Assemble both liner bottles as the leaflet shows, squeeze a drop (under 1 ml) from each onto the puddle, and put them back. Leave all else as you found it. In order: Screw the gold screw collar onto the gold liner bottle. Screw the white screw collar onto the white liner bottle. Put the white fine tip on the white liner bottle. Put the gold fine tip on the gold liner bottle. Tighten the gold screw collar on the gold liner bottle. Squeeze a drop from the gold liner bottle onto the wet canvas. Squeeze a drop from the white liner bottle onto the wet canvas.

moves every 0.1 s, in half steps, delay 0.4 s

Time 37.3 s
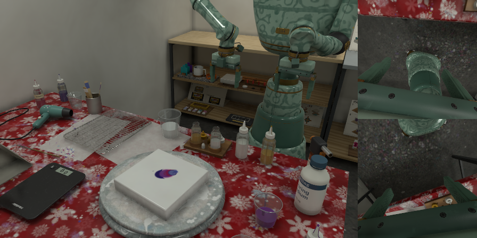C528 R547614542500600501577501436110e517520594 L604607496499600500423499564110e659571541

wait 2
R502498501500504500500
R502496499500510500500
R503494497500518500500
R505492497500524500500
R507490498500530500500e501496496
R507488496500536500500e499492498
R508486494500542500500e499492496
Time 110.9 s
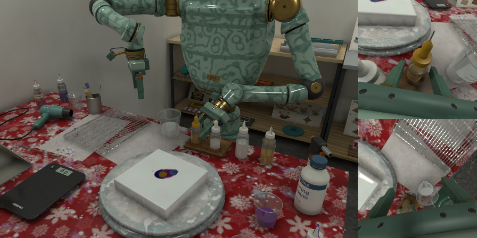C528 R461603495501600500472500596100e421533554 L515638482430558458449500586054e626602501

L504462499498496501500e502498499
L512454493498490501500e505500503
L533464486497478503500
L551484478495468505500
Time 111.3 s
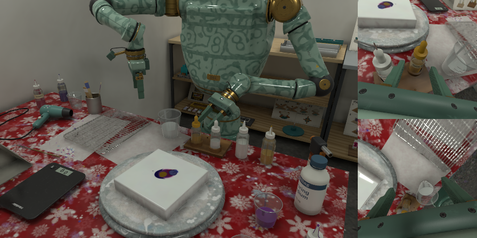C528 R461603495501600500472500596100e421533554 L521629486430558458449500586054e631599501

L560510475492462506500
L558530476492462508500
L542534482494474507500
L523526492497486503500
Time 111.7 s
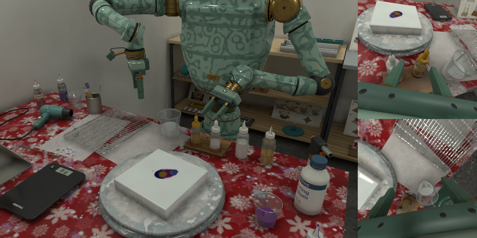C528 R461603495501600500472500596100e421533554 L529624482437555445434500575054e635599506

L509516496
L502506501
hold
hold
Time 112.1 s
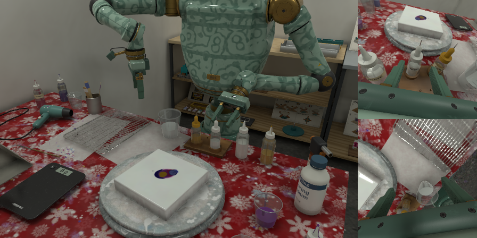C528 R461603495501600500472500596100e421533554 L536630479445551434423500564054e639600514

hold
hold
L500500500
L501502498500498500500
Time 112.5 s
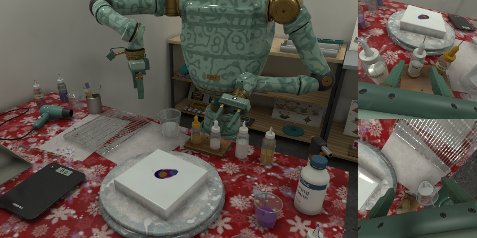C528 R461603495501600500472500596100e421533554 L536630479445550433423500564054e639600515

hold
hold
hold
L490514489e491504485
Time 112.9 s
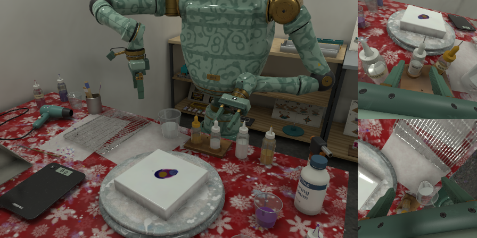C528 R461603495501600500472500596100e421533554 L536630479445550433422500563054e639600515

L479532478
L473542468
L471544468500500500497
L477536475
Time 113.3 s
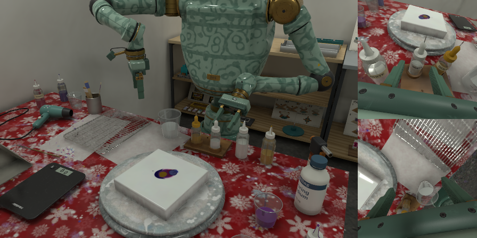C528 R461603495500600500472500596100e421533554 L535633477446550433422500563054e638600514

L484524483
L492512492500502500497
hold
L502500501500500500497
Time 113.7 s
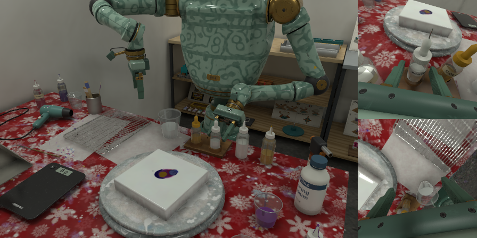C528 R461603495500600500472500596100e421533554 L530641471446550432422500563051e631603511

hold
L500500500500500500497
hold
L500498500500500500497
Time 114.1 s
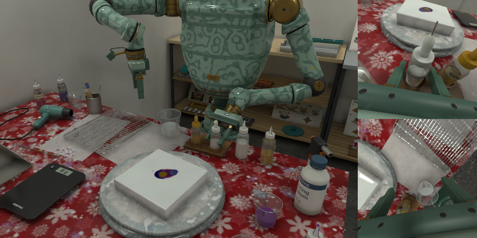C528 R461603495501600500472500596100e421533554 L529642470445550433422500563045e630603511

L501498502
L501500502500500500497
hold
L500500500
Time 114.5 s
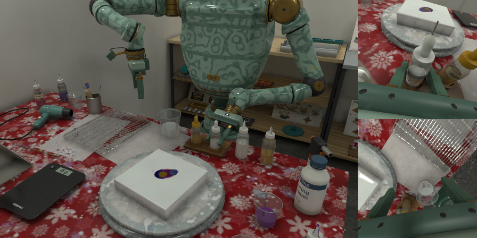C528 R461603495501600500472500596100e421533554 L529642470445550433422500563039e630603511

L500498500
L500484500
L500468500501500502500e504496493
L500460500504496507500e505496495
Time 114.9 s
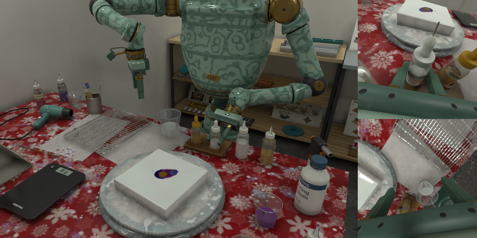C528 R461603495501600500472500596100e421533554 L529642470445550433422500563037e630603511

L498456499510490517500e505498503
L491438494526482536500e503500511
L482414483539472556500e494506515
L463400461548466569500e468516510
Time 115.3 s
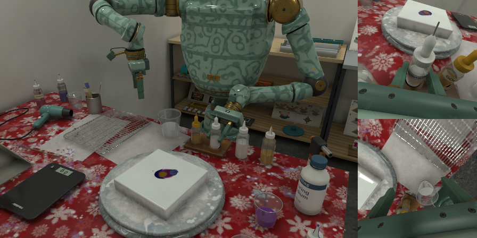C528 R461603495501600500472500596100e421533554 L529636470445550433421495561037e631603510

L443396442557464575500e437526502
L429402425563466576500e411528491
L420412417565466577500e392524486
L418438412565468575500e386516486
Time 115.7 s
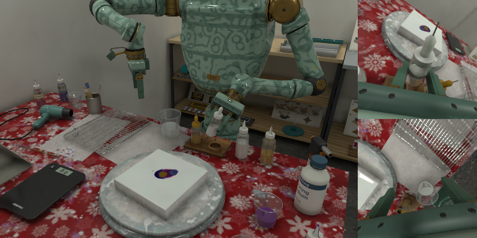C528 R461603495500600500472500596100e421533554 L525620466439546435421453540037e629604512

L418462412567470576500e387508489
L417482414569472574500e391498488
L417494414572474571500e394488485
L417498414575476569500e395476476
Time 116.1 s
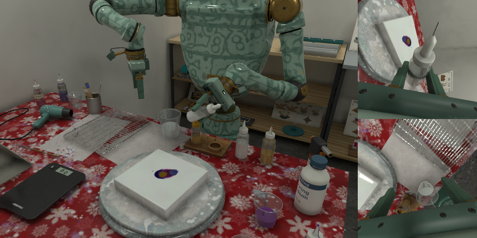C528 R461603495500600500472500596100e421533554 L508602448431539440458410489037e607609510

L419498417577478568500e401466468
L419500417578480566500e408454457
L422504419576482564500e419444448
L433518431567486553500e439442442
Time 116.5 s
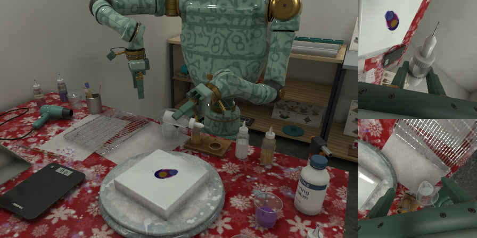C528 R461603495500600500472500596100e421533554 L490600429423531445513423438037e584607506

L447538449554490539500
L469560469533494523500
L489574487514498510500
L502568494
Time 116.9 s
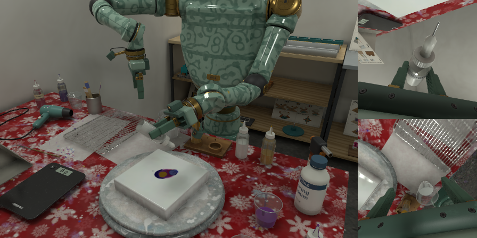C528 R461603495500600500472500596100e421533554 L474601412416523450546481413037e567595495

L505548497499498498500
L504526501
L502510501
hold
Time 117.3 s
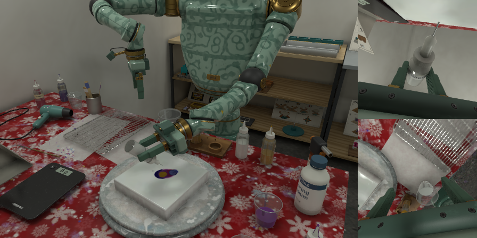C528 R461603495500600500472500596100e421533554 L469614407415520452549501413037e563589488

hold
L500498500500500500497
L500496500
hold
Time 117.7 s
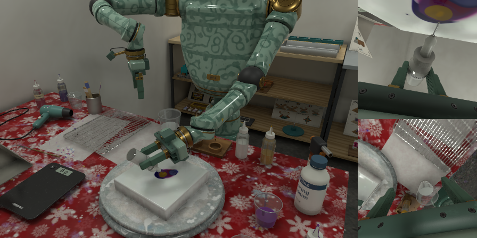C528 R461603495501600500472500596100e421533554 L470617407415521451550500413037e562588487

L502496501
L502496501
L502496501
L500496500
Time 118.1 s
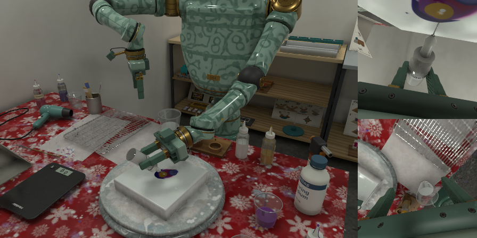C528 R461603495501600500472500596100e421533554 L469617407415521451550500413037e562588487

L500496500
hold
L501498502
hold
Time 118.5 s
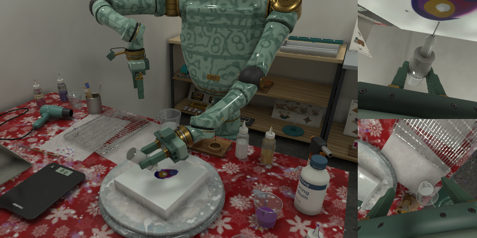C528 R461603495501600500472500596100e421533554 L470616407415521451550500413037e563588487

hold
hold
hold
L502498501
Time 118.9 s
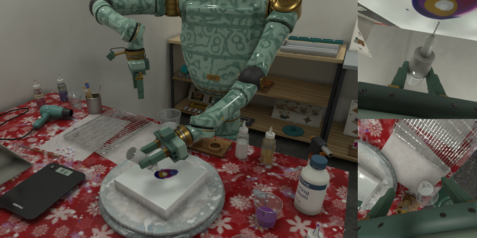C528 R461603495501600500472500596100e421533554 L470616407415521451550500413037e563588488

hold
hold
hold
L500498500500500500496
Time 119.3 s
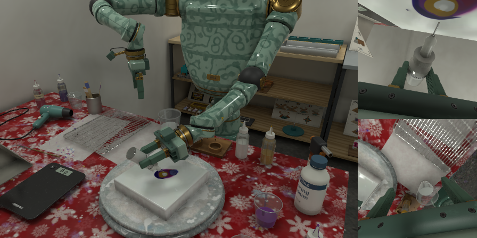C528 R461603495501600500472500596100e421533554 L470616407415521451550500413037e563588488

L500494500500500500508
L502480501
L501464502
L502442507495502497500
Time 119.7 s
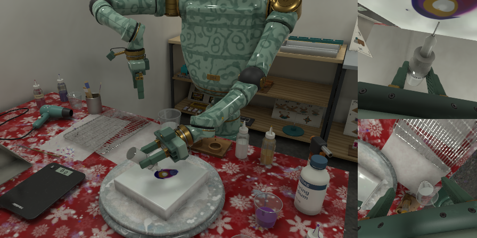C528 R461603495501600500472500596100e421533554 L470616407415521451550500413037e563588487

L510426511488502491500
L528432526469504477500
L548452546448508462500
L565476567430514444500
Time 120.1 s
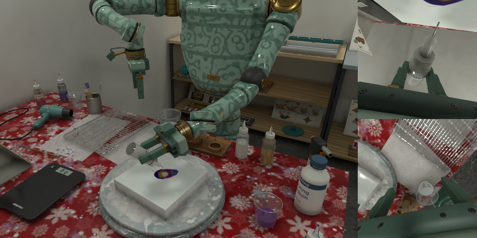C528 R461603495501600500472500596100e421533554 L470609408415521451549498413037e565590488

L577494578416518433500
L579502585410524425500e600544528
L579504585413528421500e607530511
L578506587416530420500e609516504
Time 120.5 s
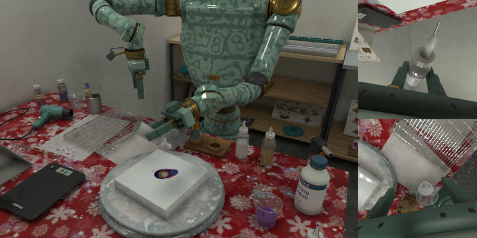C528 R461603495501600500472500596100e421533554 L479598417419527448538456419037e572600497

L578512587420532419500e606504497
L580532587421534415500e609496494
L581558585423536414500e609488496
L581586585428540413500e605480501
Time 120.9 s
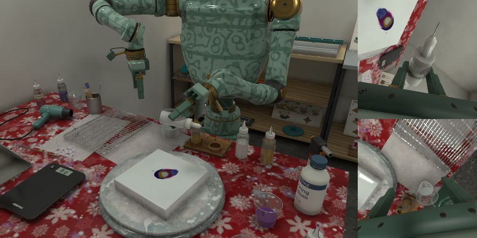C528 R461603495501600500472500596100e421533554 L498599437428535440478407472037e594607502

L579604585432540412500e595476506
L576608582437540415500e577478508
L568602574446538424500e556482507
L550582553463528443500e536488505
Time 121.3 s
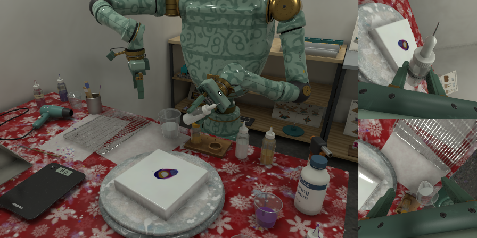C528 R461603495501600500472500596100e421533554 L514610453436543436430432525037e618605502

L531556533479516463500e517492505
L514528516490508483500e505496503
hold
hold
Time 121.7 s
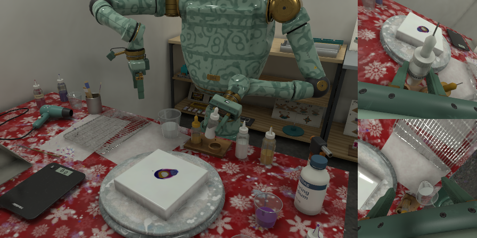C528 R461603495501600500472500596100e421533554 L527630468444549433421491560037e631601503

L500500500
hold
hold
L500514500
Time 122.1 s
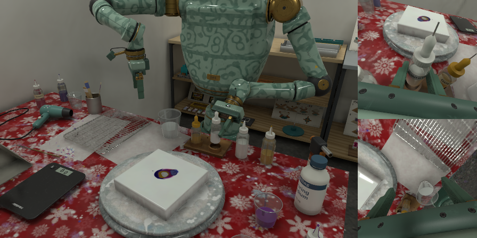C528 R461603495501600500472500596100e421533554 L529634470445550433422500563037e631600504

L501530498
L500532500500502500500
L501526502
L502520501
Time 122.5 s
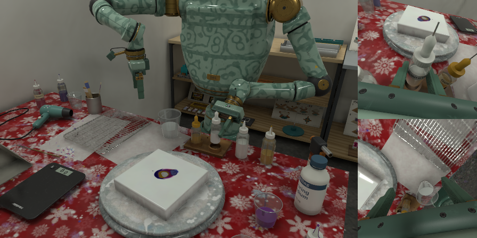C528 R461603495501600500472500596100e421533554 L529635470446550433422500563037e631601504

L502520501
L501518498
L499512498502498499517
L498502499500500500500
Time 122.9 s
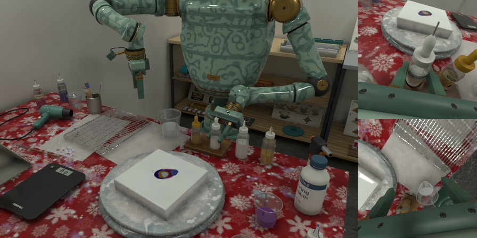C528 R461602495500600500472500596100e421533554 L529640470445549433423500564037e631601505

hold
hold
L504496501
L512486511
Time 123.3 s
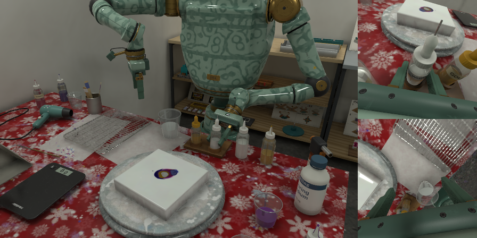C528 R461603495501600500472500596100e421533554 L529643470445550433423500563054e630601505

L522476526
L531466539e532490513
L533462540500498500515e532488513
L525464529
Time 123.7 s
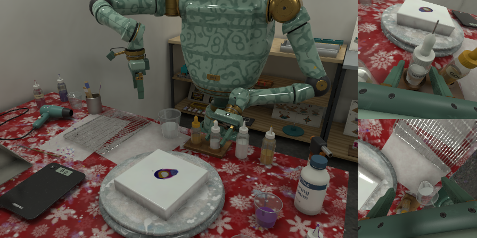C528 R461603495501600500472500596100e421533554 L530641470445550433423500564054e632601506

L517464521500500500512
L515452521
L519440524
L517446521
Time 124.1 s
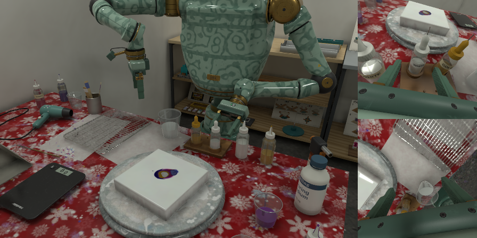C528 R461603495501600500472500596100e421533554 L536634478445550433422500563069e638599508

L512462516
L507480506e504498499
Le502498494
hold
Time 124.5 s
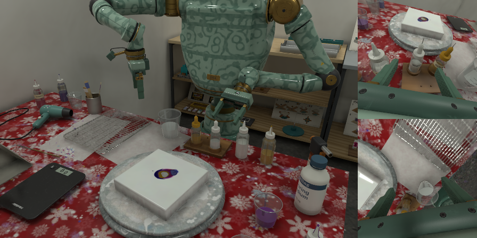C528 R461603495501600500472500596100e421533554 L540622483445551433423500564080e642597511

hold
hold
hold
L499500502
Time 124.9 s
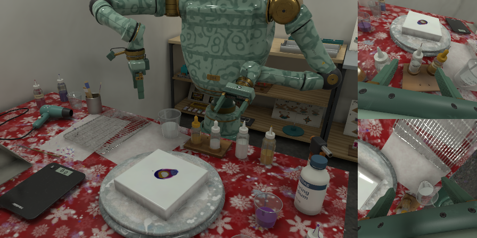C528 R461603495501600500472500596100e421533554 L541621483445550433423500563080e643596510

hold
L499500502
hold
hold
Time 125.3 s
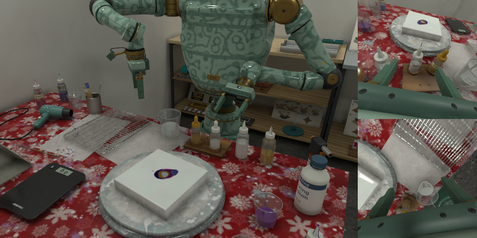C528 R461603495501600500472500596100e421533554 L541621484445550433423500563080e643597511

hold
hold
hold
hold
